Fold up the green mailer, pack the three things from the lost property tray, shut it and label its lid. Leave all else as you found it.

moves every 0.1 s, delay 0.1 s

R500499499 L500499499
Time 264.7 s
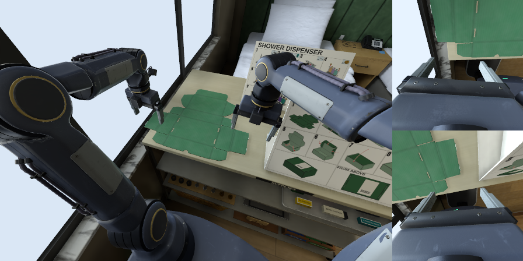C550 R545610339500600500590500456110e572544266 L452619366500600500590500456110e439539292 E526549

E491498
E469494
E437488
E404483
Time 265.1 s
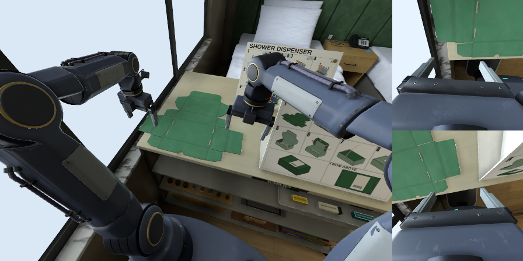C549 R537611342500600500593500462110e569544271 L442619363500600500593500463110e434539287 E522548

E378478
E363475
E361474
E373476
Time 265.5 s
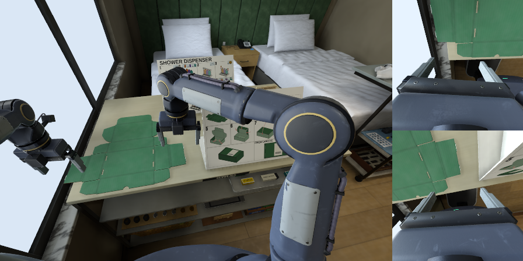C543 R476612346500600500599500514110e539546300 L383621316500600500599500514110e414541247 E492543

E396481
E429487
hold
hold
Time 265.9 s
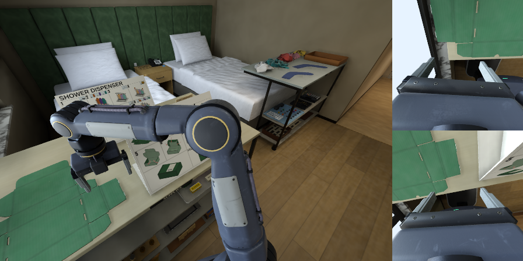C539 R429614325500600500584500554110e506548310 L358623259500600500584500554110e415543209 E467538

hold
hold
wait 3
R502498500 L502498500
R502494500e500495500 L502494500e500495500
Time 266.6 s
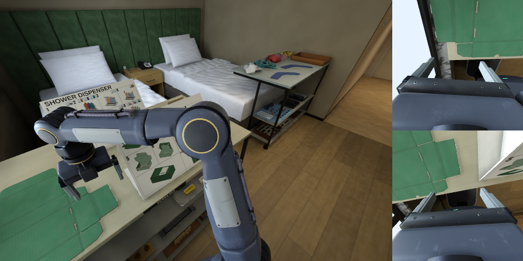C538 R426614322500600500582500557110e503548310 L357623254500600500582500557110e416543206 E465538

R501489500e500489500 L501488500e500489500
R501483499e500483501 L501483500e499483501
R501479499e500480500 L501479500e500480500
R501475500e500479500 L501474500e500479500
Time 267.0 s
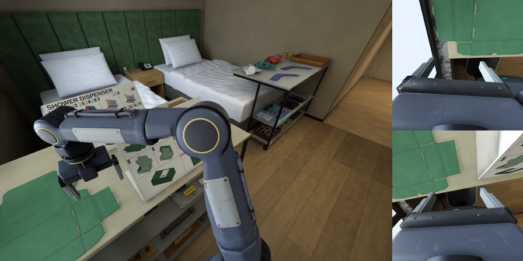C538 R426614322500600500582500557110e503549310 L357623254500600500582500557110e416544206 E465538

R501474500e500479500 L501473499e501479499
R502477500e500479500 L502477499e500479500
R502480500e500480500 L501480499e500480501
R501480500e500480500 L501479500e500480501
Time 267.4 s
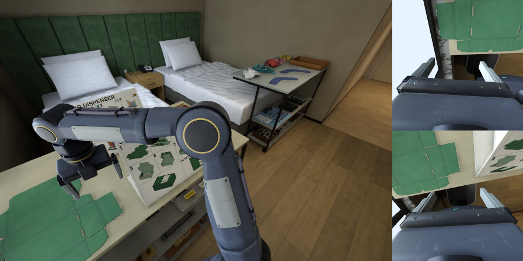C538 R426613323500600500582500557110e503548310 L357621254500600500582500557110e416543206 E465538

R501479499e500480500 L501478500e499480500
R501478499e500479500 L501478500e499479500
R501478500e500479500 L502478500e500479500
R502480500e500480501 L502480500e500480501
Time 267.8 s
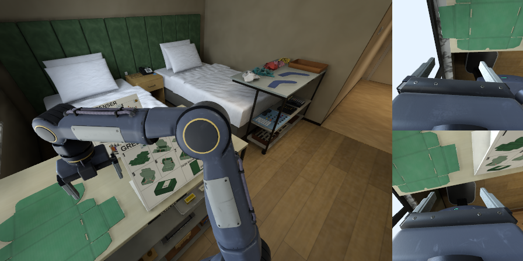C538 R426613323500600500582500557110e503548310 L357621254500600500582500557110e416543206 E465538

R502480500e500480501 L501480500e500480501
R501480500e500480500 L501480500e499480500
R501479500e499480500 L501478499e500480500
R501479499e500480500 L502479499e500480500
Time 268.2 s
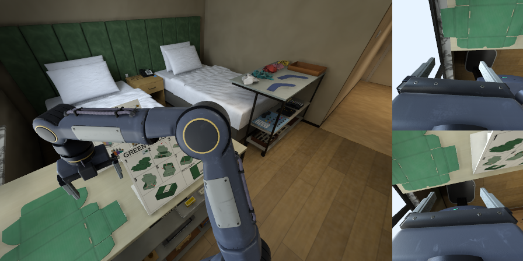C538 R426613323500600500582500557110e503549310 L357621254500600500582500557110e416544206 E465538

R502479499e500480500 L502479500e500480500
R502480499e500480500 L501480500e499480501
R501480500e500480501 L501479500e499479501
R501483500e499480501 L501482500e499479501
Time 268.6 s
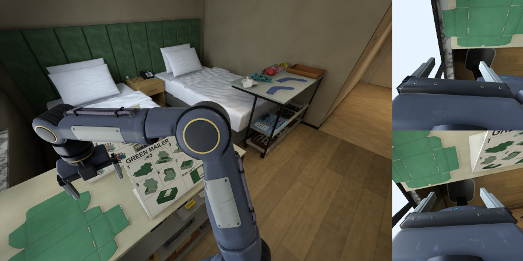C538 R426613322500600500582500557110e504549310 L357621254500600500582500557110e416544206 E465538

R502487500e499482501 L502487500e498482501
R502493500e500490501 L502493499e499490501
hold
hold
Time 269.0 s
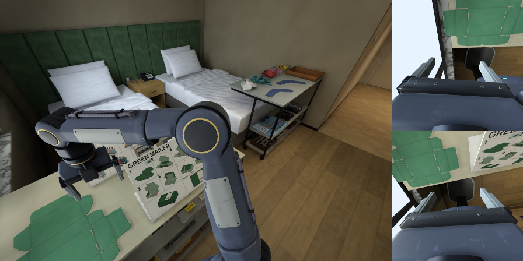C538 R426615323500600500582500557110e503548310 L357623254500600500582500557110e416543206 E465538

R501498499
hold
hold
E492502
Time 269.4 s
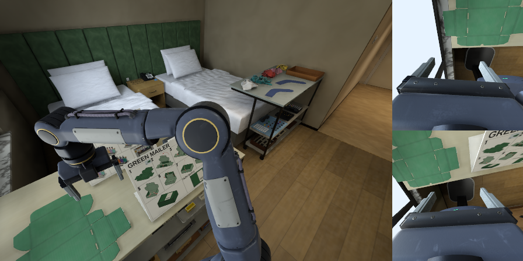C538 R426614322500600500582500557110e503548310 L357623254500600500582500557110e416543206 E465538

E470509
E437519
E405529
E382535
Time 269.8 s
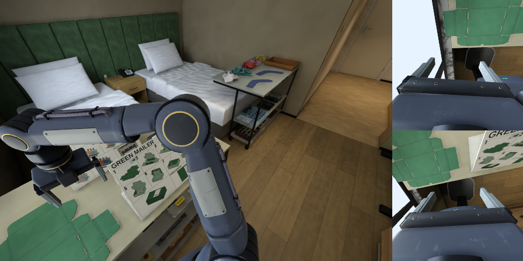C541 R412613310500600500572500569110e490547310 L355622232500600500572500570110e420542194 E456541

E374537
E384535
E410527
E446516
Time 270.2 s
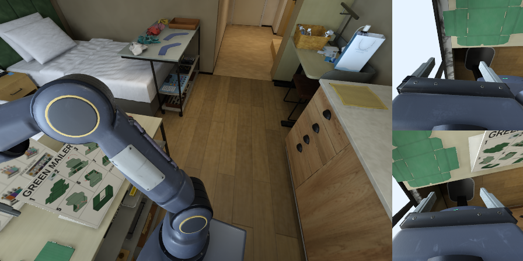C550 R383610257500600500528500596110e451544296 L373619161500600500528500596110e449539161 E426550

L501499501
hold
hold
hold
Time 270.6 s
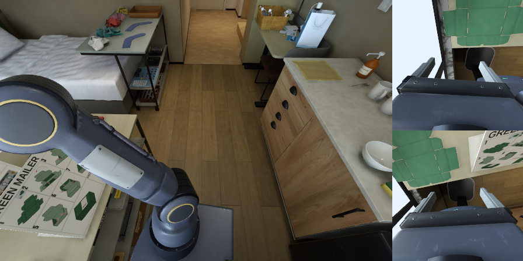C552 R381610242500600500515500599110e443543290 L383618145500600500514500599110e458538155 E418552

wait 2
E501500
E515499
E541497
E574495
E606493
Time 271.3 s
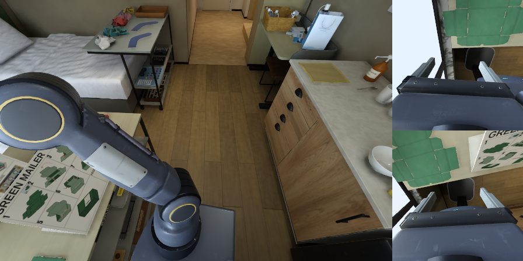C552 R382610249500600500521500598110e446543293 L378618152500600500520500598110e454538158 E422552

E630491
E646490
E649489
E639490
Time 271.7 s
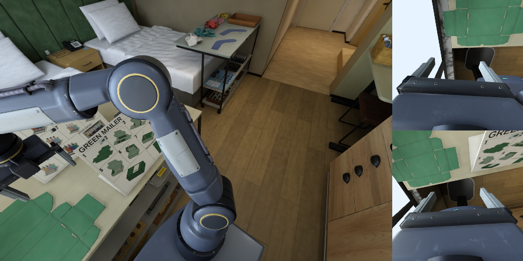C550 R406610304500600500566500575110e484544310 L355619222500600500566500575110e423539189 E451550

E619491
E590494
E555496
hold
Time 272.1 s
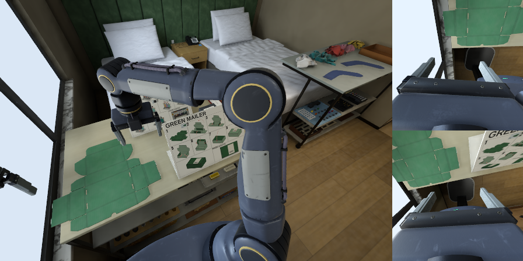C548 R458611341500600500596500529110e528545306 L371620297500600500596500530110e413540234 E483547

hold
hold
hold
hold
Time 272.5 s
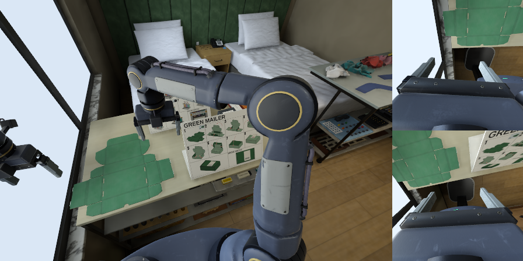C547 R469611345500600500598500520110e535545303 L378620309500600500598500521110e414540242 E488547

hold
R510502494503501507460 L508500510504507501460
R519505488506502515460 L515501521507514501460
R525505485506503518460 L520500525508516501460
R524505485505503518460 L521501527509516501500
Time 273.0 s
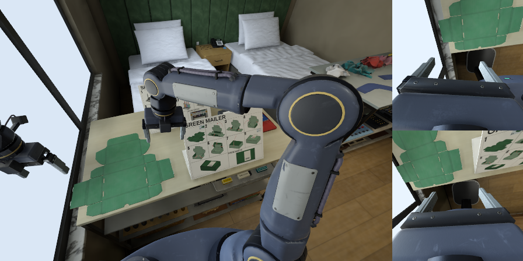C547 R474613341486599506597513519096e544542298 L382620315500600506600500507110e414540242 E488547

R526506486504503518460 L521503529511515502500
R530506485504503518460 L523504530512515503460
R535506486507502516460 L525504529512513504460
R539507489511502513500 L527504530513512505463
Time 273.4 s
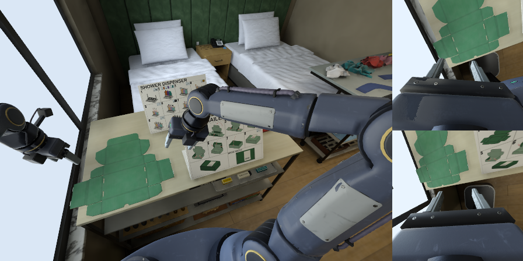C547 R485616335460591514591537516066e564539282 L392622328500597522599504484060e413540243 E488547

R538506495514503509500 L527505528513512506500
R535504501516505506500 L528506527513512506500
R532503507516507503500 L527506525513511506500
R529501512514509501500 L526506522514510506500
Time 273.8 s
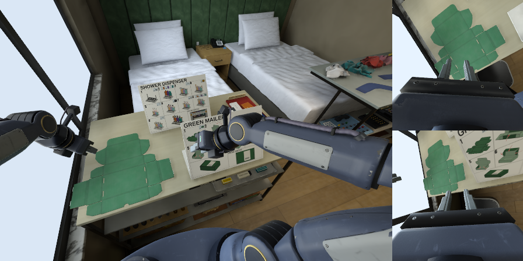C547 R501618335451579536587545520030e575540260 L403625341497591541593517469031e413540245 E488547

R527500519511512498500 L525506520514511506500
R525499525507514496500 L525506517513512505500
R521498529502515493500 L525507516512512505500
R517498530497515490500 L525508514512513505500
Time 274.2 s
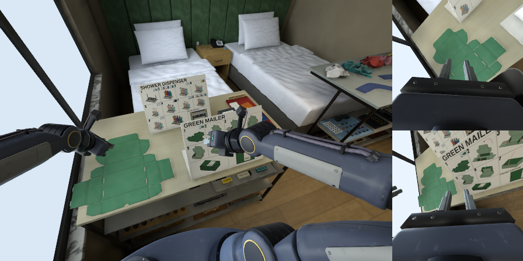C547 R514618346465575556592538507030e573540255 L416628351499579561584534457031e413540249 E488547

R514497532494514488500 L526508513512514504500
R511496532494512488500 L526507511512513503500
R508495532493511488500 L527507510512513502500
R506495532492509487500 L528508508511514502500
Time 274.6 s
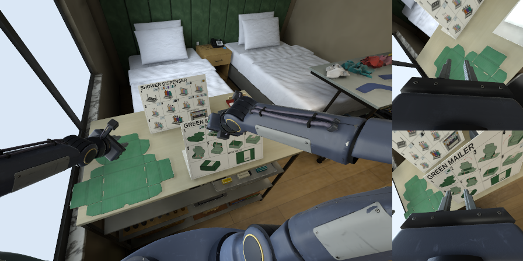C547 R519617358487584553597522488030e572539268 L426632355507569572573545449031e414540253 E488547

R504494534490508487500 L528509506511515502500
R502494534488506488500 L527508505512514502500
R499493534486505491500 L527508504513513502500
R497493535485504495500 L528509503513513503500
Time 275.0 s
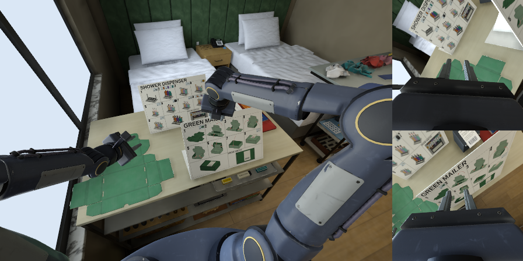C547 R520614376510593535597499475030e565545297 L440636359524554581558559444031e419541265 E488547

R494493534485503502500 L529510502514512503500
R493493528487503508500 L529510501514511503500
R497495516492503506500 L529510499515510504500
R499498504498501502500 L527509498515509505500e516517539
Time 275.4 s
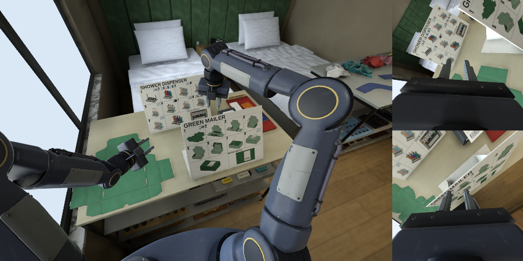C548 R518612387506598517596499471030e559552311 L451641359535540585546571447031e423545276 E488547

L527510496516507506500e519521540
L527510496516505506500e520525540
L525511496516504507500
L524510495516502509500
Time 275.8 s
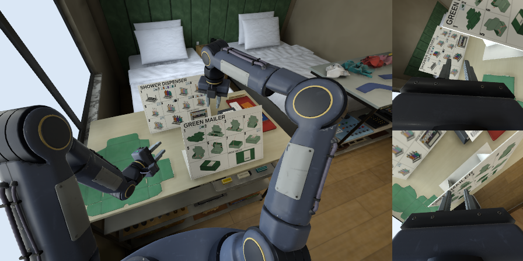C548 R517612388505599516596500471030e559553313 L463645358540523589534586462031e430553293 E488547

R500499499 L523511494516500510500
L523511493515499511500
L522511493514498512500
R500499499 L522510493513496512500
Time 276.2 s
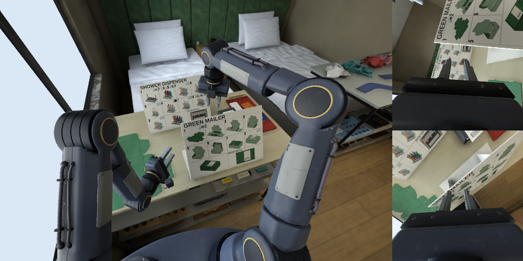C548 R517612388505599516596500471030e558553313 L474651355537507593517598486031e446570310 E488547

L521511492511495513500
L518510492509495513500
L511506494506496508500
hold
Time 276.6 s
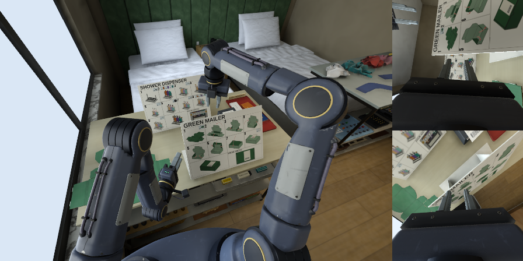C548 R517612388505599516596500471030e558553313 L482656353530500595500600500031e459580315 E488547

L499500499500500500500
hold
hold
L500499499
R500499498 L500498499
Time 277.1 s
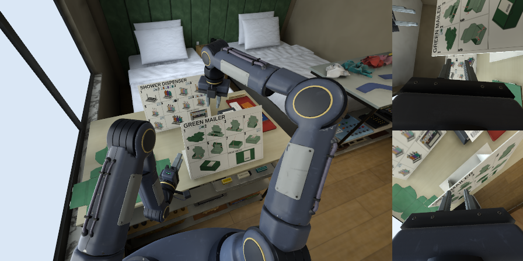C548 R517612388505599516596500471030e558553313 L482656353530500596500600500031e460580315 E488547

R499498497
L500499498
hold
hold
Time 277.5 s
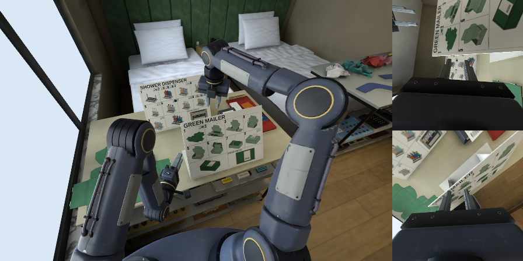C548 R517612387505599516596500471030e558553313 L482656353530500595500600500031e460580314 E488547

hold
B498501503
B493503512
B486507525
B479510539
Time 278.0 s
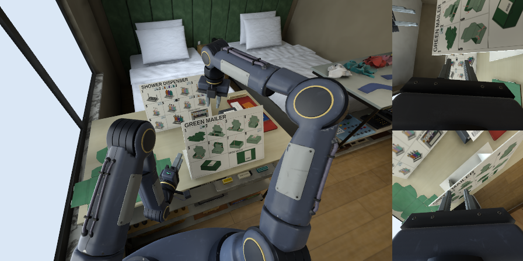C548 R517612387505599516596500471030e557553312 L482656352530500595500600500031e458580312 E488547

B474512549
B468514558
B463517567
B461517570
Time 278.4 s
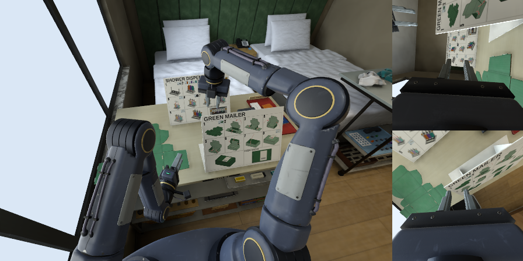C548 R517612387505599516596500471030e558553312 L482656352530500595500600500031e459580314 E488547

B459518574
L500499499 B460518574
B461517572
B463516567
